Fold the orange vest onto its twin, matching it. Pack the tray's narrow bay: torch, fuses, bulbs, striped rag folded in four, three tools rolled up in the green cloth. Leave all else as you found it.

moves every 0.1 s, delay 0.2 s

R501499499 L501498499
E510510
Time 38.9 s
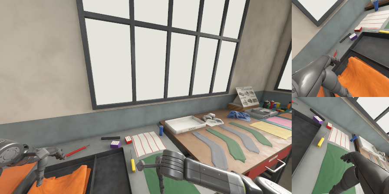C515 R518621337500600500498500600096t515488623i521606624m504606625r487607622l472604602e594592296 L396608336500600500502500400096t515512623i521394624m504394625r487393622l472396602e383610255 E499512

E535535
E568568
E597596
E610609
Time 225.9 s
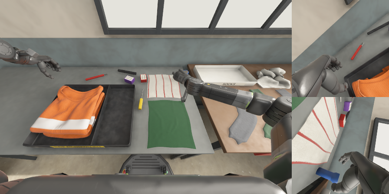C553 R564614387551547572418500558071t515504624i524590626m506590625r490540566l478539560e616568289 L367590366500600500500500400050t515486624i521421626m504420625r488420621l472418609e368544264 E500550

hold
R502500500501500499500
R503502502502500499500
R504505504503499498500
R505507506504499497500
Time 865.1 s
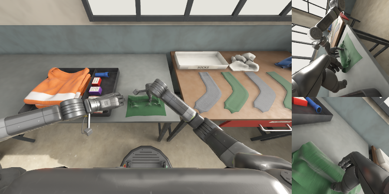C555 R506636348500600500482500598040t517504624i522560626m504558626r487556622l472553609e572615282 L459621323500581558402512483035t515478624i521428625m504428625r488428622l472426609e368569256 E500552

Rl501498500
hold
Rl500498499
Rt499533496m501489495
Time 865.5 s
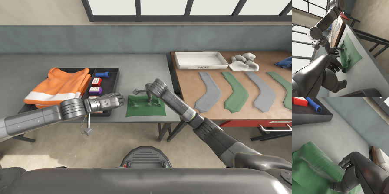C555 R506636348500600500482500598040t518504624i520560627m504558627r487556622l472552610e572615282 L459621323500581558402512483035t515478624i521428625m504428625r488428622l472426609e368569256 E500552

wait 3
R501499499l501499500
R501497499
R501496499i500482494
R501495499
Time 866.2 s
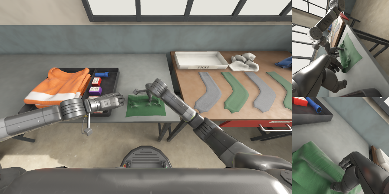C555 R506636348500600500482500598040t518504624i520560627m504558627r487556622l472551609e572615282 L459621323500581558402512483035t515478624i521428625m504428625r488428622l472426609e368569256 E500552

R501494499500500501500
R501493499l500499500
R501493499
R501494498i500481493m501488495
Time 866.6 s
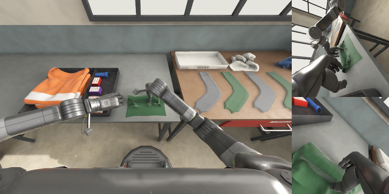C555 R506635348500600500482500598041t518503624i520560627m504558627r487556622l473550609e572615282 L459621323500581558402512483035t515478624i521428625m504428625r488428622l472426609e368569255 E500552

hold
R501497499
Rt499535496m500488495
hold
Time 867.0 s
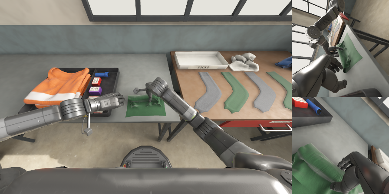C555 R506633347500600499482501598041t518503624i522560627m505558627r487557623l473549609e572614283 L459621323500581558402512483035t515478624i521428625m504428625r488428622l472426609e368569255 E500552

hold
hold
hold
hold
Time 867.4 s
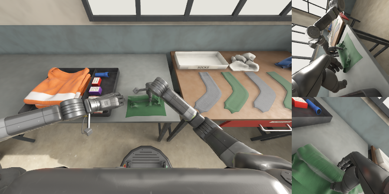C555 R506633347500600499482501598040t518503624i523560627m504557628r487557623l473549609e572614283 L459621323500581558402512483035t515478624i521428625m504428625r488428622l472426609e368569255 E500552

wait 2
Rt500545491i497476490m501485493r501494497
Rt500549489i497474489m501484492r501493497
Rt500550489i497473489
Rt500549488i498472488m501482491
Rt499550488i498470488m501481491
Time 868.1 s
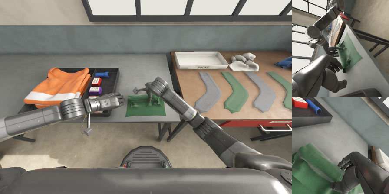C555 R506633347499600499482501598039t520505624i521561627m504558628r487557623l473549609e572614283 L459621323500581558402512483035t515478624i521428625m504428625r488428622l472426609e368569255 E500552

Rm500480491
Rt499551487i497469487
Rt499552487i497468487m498480491
Rm500480491
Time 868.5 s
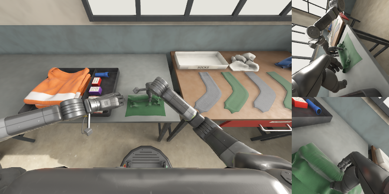C555 R506633347500600499482501598039t520505624i522560628m506557629r487557623l473549609e572614283 L459621323500581558402512483035t515478624i521428625m504428625r488428622l472426609e368569255 E500552

Rt499553486m502480490
Rt499552488m505483491
Rt498547491i498473489m504484492r501496499
Rt498550489i498471488m502483491r501496498
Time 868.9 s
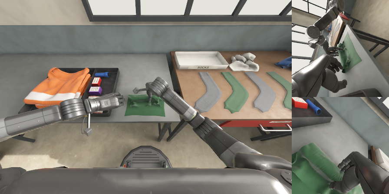C555 R506633348499600499482501598038t521504624i521559628m502555629r487554622l473549609e572614283 L459621323500581558402512483035t515478624i521428625m504428625r488428622l472426609e368569256 E500552

Rt498554487i496469487m502482491r501495498
Rt499556485i496469486
Rt498551489i497472488m503484491r500496498
R501498499501500502500t498549490i496473489
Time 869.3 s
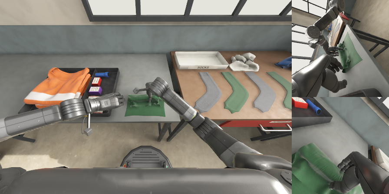C555 R506633347499600499482501598038t521503624i523558628m505555629r488555622l473549609e572614283 L459621323500581558402512483035t515478624i521428625m504428625r488428622l472426609e368569256 E500552

R502497499500500503500t498553488i495471488m498482491
R502496499500500504500t499557485i495470486m497482490r501495498e506499499
R502496499500500505500
R502496498500500505500m502482490
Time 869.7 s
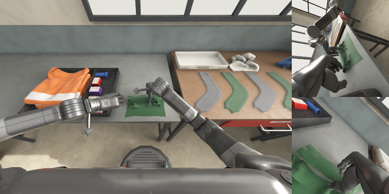C555 R506633347496600499482500598038t520503624i523558628m503554629r487555622l473549609e573614282 L459621323500581558402512483035t515478624i521428625m504428625r488428622l472426609e369569255 E500552

R502496498500500505500
R502496499500500505500
R502496499500500505500i496469486
Rt499555487i496470487
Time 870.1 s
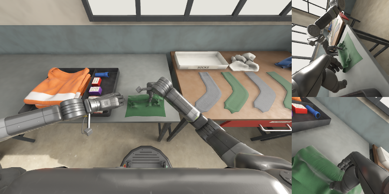C555 R507632347490599498482500598038t521503624i522558628m503554629r487554622l473549609e575615281 L459621323500581558402512483035t515478624i521428625m504428625r488428622l472426609e368569255 E500552

R501498499501500502500
Rt499556485i496469486
hold
hold
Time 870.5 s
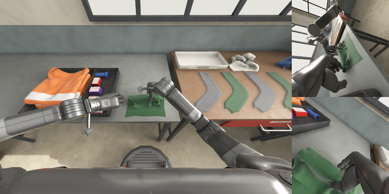C555 R506632347487599498482499598038t521503625i522558628m503554628r487554622l473549609e576615280 L459621323500581558402512483035t515478624i521428625m504428625r488428622l472426609e368569255 E500552

hold
hold
hold
hold
hold
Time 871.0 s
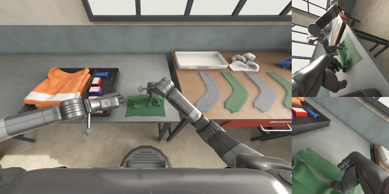C555 R507632347487599498482499598038t521503624i522558628m503554628r487554622l473549609e576615280 L459621323500581558402512483035t515478624i521428625m504428625r488428622l472426609e368569255 E500552

hold
hold
hold
hold
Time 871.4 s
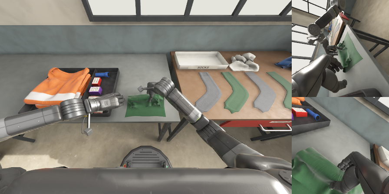C555 R507632347487599498482499598037t521503624i522558628m503554628r487554622l473549609e576615280 L459621323500581558402512483035t515478624i521428625m504428625r488428622l472426609e368569255 E500552

hold
hold
hold
hold
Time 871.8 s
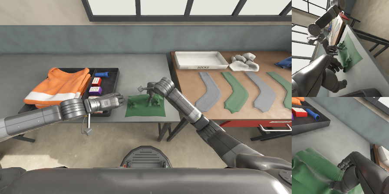C555 R506632347487599498482499598037t521504624i522558628m503554628r487554622l473549609e576615280 L459621323500581558402512483035t515478624i521428625m504428625r488428622l472426609e368569255 E500552

hold
hold
hold
hold
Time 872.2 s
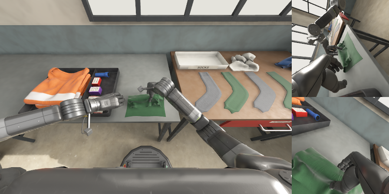C555 R506632347487599498482499598037t521504624i522558628m503554628r487554622l473549609e576615280 L459621323500581558402512483035t515478624i521428625m504428625r488428622l472426609e368569255 E500552

Rt499556485
hold
hold
hold
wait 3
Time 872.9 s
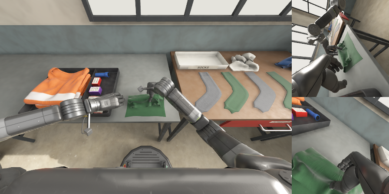C555 R506632347487599498482499598037t521504624i522558628m503554628r487554622l473549609e576615280 L459621323500581558402512483035t515478624i521428625m504428625r488428622l472426609e368569255 E500552

hold
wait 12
R501497498
R501495497501500501500
R502494496502500501500
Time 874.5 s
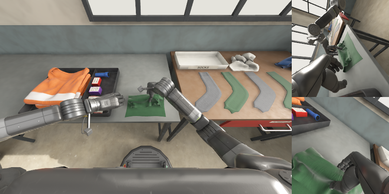C555 R507632347487599498482499598037t521504625i522558628m503554628r487554622l473549609e576615280 L459621323500581558402512483035t515478624i521428625m504428625r488428622l472426609e368569255 E500552

R502493496503500501500
R502492495503499502500
R502491495503499502500
R502491495504500502500
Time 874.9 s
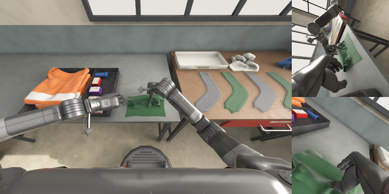C555 R507630346486599500482497598037t521504625i522558628m503554628r487554622l473549609e577616279 L459621323500581558402512483035t515478624i521428625m504428625r488428622l472426609e368569255 E500552

R502492495504500501500
R501492495503500501500
R501492495503500501500
R501493496503500502500
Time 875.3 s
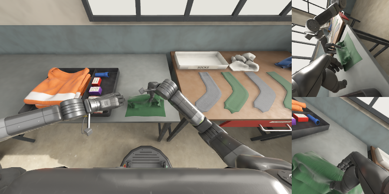C555 R507627344484599504482493598037t521504624i522558628m503554628r487554622l473549609e578616278 L459621323500581558402512483035t515478624i521428625m504428625r488428622l472426609e368569255 E500552

R502495497
R501496498
R501497499
hold
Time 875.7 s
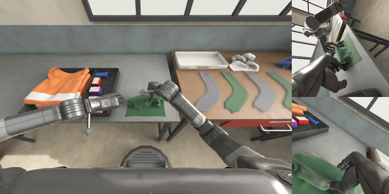C555 R507625343483598507482490598037t521504624i522558628m503554628r487554622l473549609e579617277 L459621323500581558402512483035t515478624i521428625m504428625r488428622l472426609e368569256 E500552

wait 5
R501498498
R501497496502500501500
R502497494
R502497492502500501500
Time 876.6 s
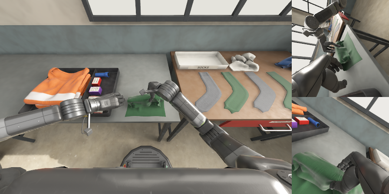C555 R507625342482598507482490598037t521504624i522558628m503554628r487554622l473549609e579617277 L459621323500581558402512483035t515478624i521428625m504428625r488428622l472426609e368569256 E500552

R502498491502500501500
R502498491502499501500
R502498491
R502498491501500501500
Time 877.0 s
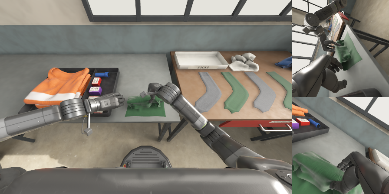C555 R507625339481598510482487598037t521504624i522558628m503554628r487554622l473549609e581618274 L459621323500581558402512483035t515478624i521428625m504428625r488428622l472426609e368569256 E500552

R502499491
R501499492
R501500492
R502501492
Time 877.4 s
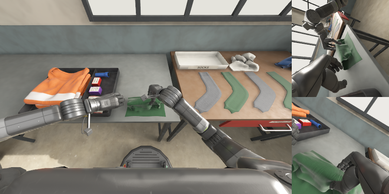C555 R508625336481598510482486597037t521504624i522558628m503554628r487554622l473549609e582619272 L459621323500581558402512483035t515478624i521428625m504428625r488428622l472426609e368569256 E500552

R502502492
R502503493
R502503493
R502503493
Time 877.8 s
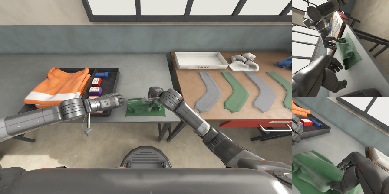C555 R508626333481598510482486597037t521504624i522558628m503554628r487554622l473549609e583620270 L459621323500581558402512483035t515478624i521428625m504428625r488428622l472426609e368569256 E500552

R501504494
R501504495500500500500
R501505495499500500500
R501505495498500500500
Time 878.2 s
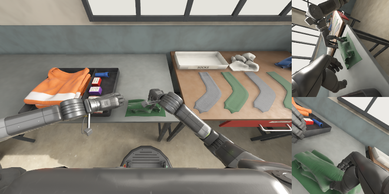C555 R508628331481598510482486597037t521504624i522558628m503554628r487554622l473549609e584621267 L459621323500581558402512483035t515478624i521428625m504428625r488428622l472426609e368569256 E500552

R501504496
R501503498499500500500
hold
hold
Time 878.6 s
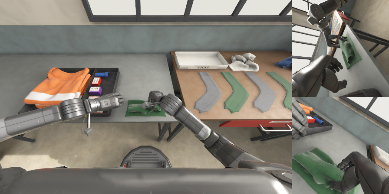C555 R508630329481598508482488598037t521504624i522558628m503554628r487554622l473549609e584621266 L459621323500581558402512483035t515478624i521428625m504428625r488428622l472426609e368569256 E500552

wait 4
R501498499500500501500
R502499498
R502500497499500501500
R502500496499500501500
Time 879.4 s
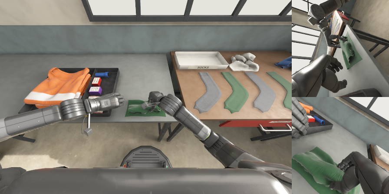C555 R508630329481598507482489598037t521504624i522558628m503554628r487554622l473549609e584621266 L459621323500581558402512483035t515478624i521428625m504428625r488428622l472426609e368569256 E500552

R501500496499500501500
R501501496499500501500
R501502496498500501500
R502502496
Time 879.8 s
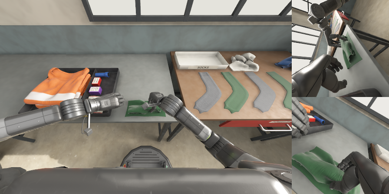C555 R508631328480598506482491598037t521504624i522558628m503554628r487554622l473549609e584621265 L459621323500581558402512483035t515478624i521428625m504428625r488428622l472426609e368569256 E500552

R502502496498500500500
R502502497
R501502498498500500500
R501503498
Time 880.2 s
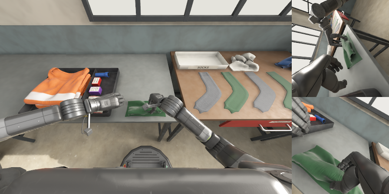C555 R509632326480598503482494598037t521504624i522558628m503554628r487554622l473549609e584622264 L459621323500581558402512483035t515478624i521428625m504428625r488428622l472426609e368569256 E500552

R501502498499500500500
hold
R501500499
hold
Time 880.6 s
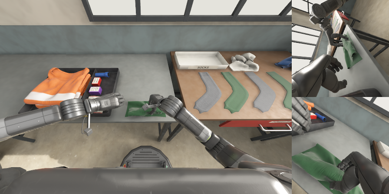C555 R509634325480598500482496598037t521504624i522558628m503554628r487554622l473549609e584622264 L459621323500581558402512483035t515478624i521428625m504428625r488428622l472426609e368569256 E500552

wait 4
R501498500
R501497501500499500500
R501497502
R501496503500500500500
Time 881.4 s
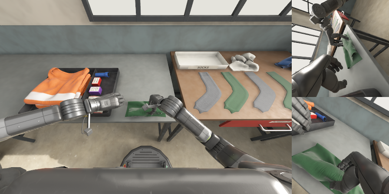C555 R509634325480598500482496598037t521504624i522558628m503554628r487554622l473549609e584622264 L459621323500581558402512483035t515478624i521428625m504428625r488428622l472426609e368569256 E500552

R501497503
R500497504500500500500
R500498505t499556484
R500498505500500500500
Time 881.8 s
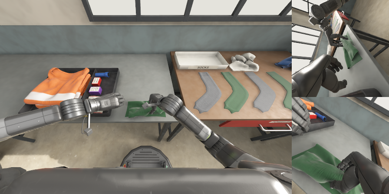C555 R509633326481598499481497598035t520505625i522557628m503554629r488553621l473549609e584621265 L459621323500581558402512483035t515478624i521428625m504428625r488428622l472426609e368569256 E500552

R501499505500501500500e500497506
R501499505
R501499505
R500499505
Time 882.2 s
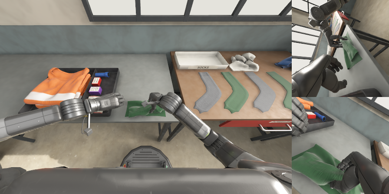C555 R509633328481598499482498598035t520506625i522557628m503554629r488553621l473549609e584621267 L459621323500581558402512483035t515478624i521428625m504428625r488428622l472426609e368569256 E500552

R500498505
R500498504500501500500
R500499504
R501499505
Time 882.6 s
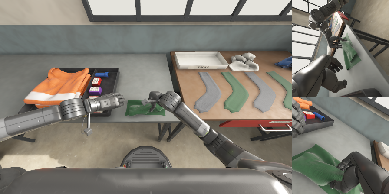C555 R508633330481598499482498598035t520506625i522557628m503554629r488553621l473549609e583620268 L459621323500581558402512483035t515478624i521428625m504428625r488428622l472426609e368569256 E500552

R501499505
R501499505500501500500
R500499504
hold
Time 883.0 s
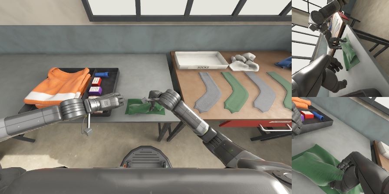C555 R508633332481598498483498599035t520506625i522557628m503554629r488554621l473549609e582620270 L459621323500581558402512483035t515478624i521428625m504428625r488428622l472426609e368569256 E500552

hold
hold
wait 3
R501498500500500501500t501561480i495467484m502480489r501495498
R501498500500500502500t501562479i495466483
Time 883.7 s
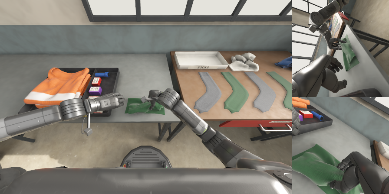C555 R508633332481598498484499599035t520506625i522557628m503554629r488554621l473549609e582620270 L459621323500581558402512483035t515478624i521428625m504428625r488428622l472426609e368569256 E500552

R502498500500500503500t501562479
R502505499499500503500t501541482i496476487
R503504500499500504500t502539482i496477487r500499500
R503504500499500504500m501494497
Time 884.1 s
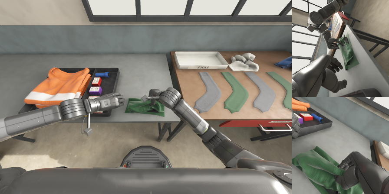C555 R508631333478597498484498599002t517528623i522547625m505541622r488549620l473549609e582620270 L459621323500581558402512483035t515478624i521428625m504428625r488428622l472426609e368569256 E500552

R503503499499500504500t503540482i496476487
R502502499499500504500r500499500
R501501499500500504500
R501501499500500504500t505540481 L501499500
